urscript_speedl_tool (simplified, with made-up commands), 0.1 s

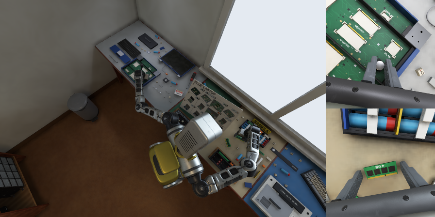R 602 1256 295, 0 100 0, 87 0 -49, 83. L -196 1228 891, 15 87 47, 95 1 -31, 18. Base. Camera 1268, -2 91 41, 100 2 0

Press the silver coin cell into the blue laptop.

right: speedl(in_tool([0.003, -0.007, 0.006, 0.00, 0.00, 0.00]), a=5)
right: rq_move(156)
left: speedl(in_tool([-0.009, 0.001, 0.020, 0.00, 0.00, 0.00]), a=5)
left: rq_move(255)
set_base([0.000, 0.000, 0.00])
